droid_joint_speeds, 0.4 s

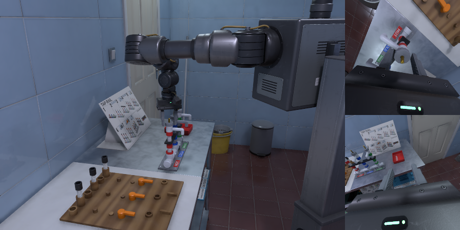R joints 80 54 -123 105 20 -7 -104, 605 -215 294, 66 67 -35, 71 -70 0, 48. L joints 88 50 -106 104 -73 -5 133, 482 362 223, 0 0 -100, 19 98 0, 47. Torso joints 931. Camera -646 788 682, 88 -35 -33, -37 -93 -1

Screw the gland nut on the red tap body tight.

[0.00, 0.00, 0.00, 0.00, 0.00, 0.00, 0.00, 0.57, 0.00, 0.00, 0.00, 0.00, 0.00, 0.00, 0.00, 0.94, 0.000]
